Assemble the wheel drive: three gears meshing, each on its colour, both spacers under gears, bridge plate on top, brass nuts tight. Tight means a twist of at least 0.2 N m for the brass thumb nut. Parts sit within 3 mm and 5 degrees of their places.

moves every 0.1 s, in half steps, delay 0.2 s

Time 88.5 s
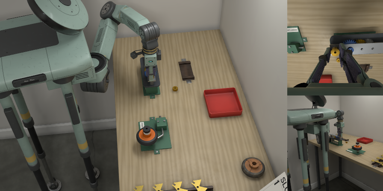C546 R493803571500600500495500600024e448768645

R502500501500594500500e548554505
R502500501500568500500
R502500501501536498500
R502500501501514498500
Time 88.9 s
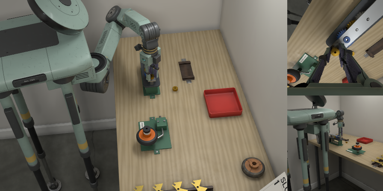C546 R493803571500600500566500575024e454775646

hold
hold
R500500500500476500510
R500500500500450500506
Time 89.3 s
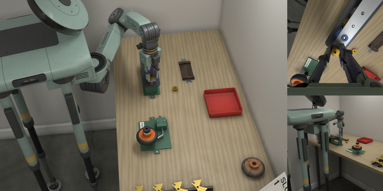C546 R493803571500600500578500563024e457778646

R500500500500422500500e451444497
R500500500500406500500
R500500500501396498500e436428485
R499500497500396500500
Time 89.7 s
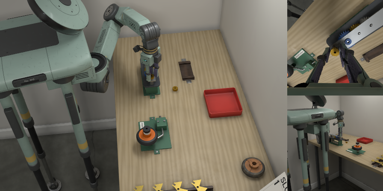C546 R493803571499600500545500589030e451772645

R499498497500396500500e461454484
R501498498500394500500e487484494
R503500499500394500500e498496499
R502500501500396500500e501502503
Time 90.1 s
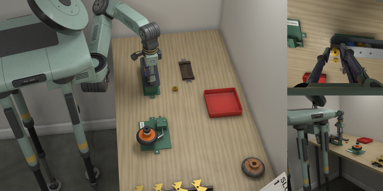C546 R493803571500600501470499595030e440759642

R500500500501394498500e496496500
R500500500501394498500e498498499
R503500499500396500500e504504502
R503500499498396499500e502504501
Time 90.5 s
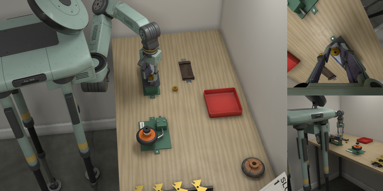C546 R493803571500600500412500548030e440758642

R502500501500394500500e500500500
R499500502500392500500e500500500
R500500500500394500500e500500500
R500500500500396500500e502502501
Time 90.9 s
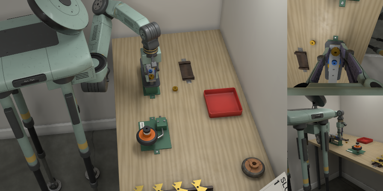C546 R494803571500600500404500473030e440758642

R502500501500396500500e505506503
R501500503500396500500e498500499
R499502502500396500500e496498500
R499500502500394500500e496498500
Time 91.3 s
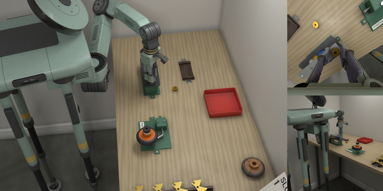C546 R494803571500600500450500414030e440758642

R500500500500394500500e498498499
R500500500500394500500e500502500
R499500502500394500500e498500499
R499500502500394500500e500502500
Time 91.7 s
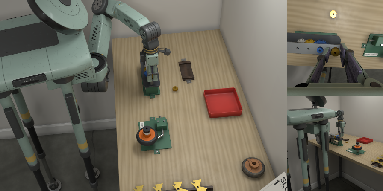C546 R494803571500600500515500401030e439758642

R497500501500394500500e496496498
R498500499500398500500e496496498
R500500500500416500500e502502501
R500500500500440500484e504504502
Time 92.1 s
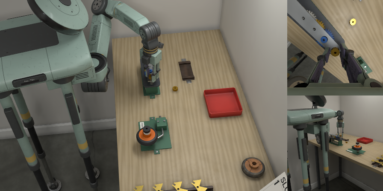C546 R494803572500600500585500448030e439758642

R500500500500488500500
R500500500500536500500
R502500501500576500500
R503500499500598500500
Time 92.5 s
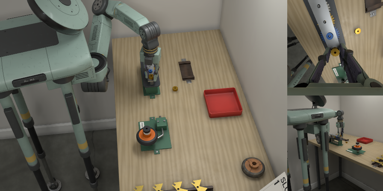C546 R493803572500600500596500473025e440759642

R503500499500604500500e534536507
R503500499500606500500e506506501
R501500498500608500500e500498500
R501500498500610500500e502500501
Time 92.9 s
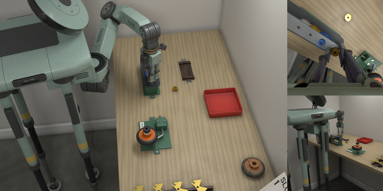C546 R494803572500600500556500417024e448768645

R501500498500610500500e500498500
R500500500500608500500e500500500
R500500500500608500500e498498499
R500500500500610500500e504504500
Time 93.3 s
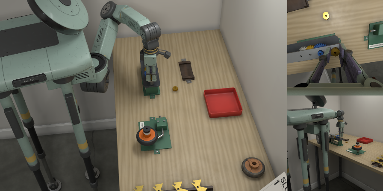C546 R494803571500600500480500402024e448768645

R500500500500610500500e504504502
R500500500500610500500e498498499
R500500500500610500500e498498499
R500500500500610500500e500500500
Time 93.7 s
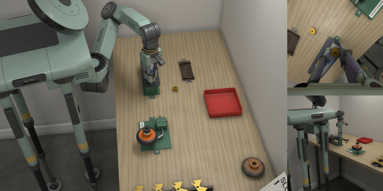C546 R494803571500600500422500437024e449768645

R500500500500608500500e497498501
R499500502500610500500e494494499
R499500502500608500500e498500499
R499500502500608500500e498500499
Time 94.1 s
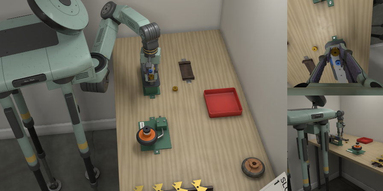C546 R493803571500600500401500512024e449768645

R499500502500610500500e504506500
R499500502500608500500e504504500
R499500502502612501500e500496500
R499498502500608500500e498498499
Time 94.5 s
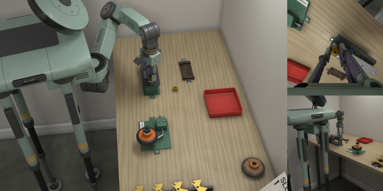C546 R493803571500600500447500585024e448769645

R499498502500610500500e500502500
R497498501500606500500e498498499
R499500502500590500500e507506499
R499500502502566501500
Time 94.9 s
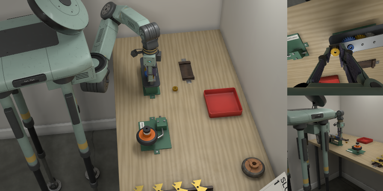C546 R493803571500600500523500597024e448769645

R499500502500538500500
hold
hold
R500498500500514500500
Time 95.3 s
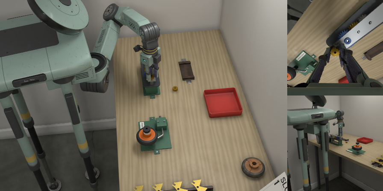C546 R493803571500600500560500580024e451772645

R502498501500528500500
R502498501500534500500e518518500
R502498501500530500500
R499498502500522500500
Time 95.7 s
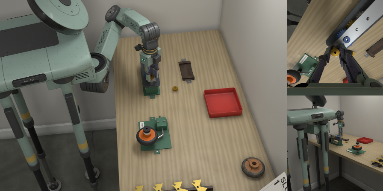C546 R493803571500600500569500572024e453774646

R499498502500512500500
R499498502500506500500
hold
hold
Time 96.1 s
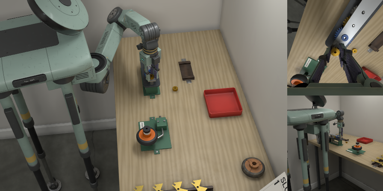C546 R493803571500600500578500563024e455777646

R501498503500500500510
R501498503500500500509
hold
hold
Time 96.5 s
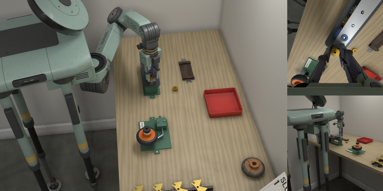C546 R493803572500600500578500562028e455777646

R498498499
R498486499
R500472500500498500507
R504458500500492500500
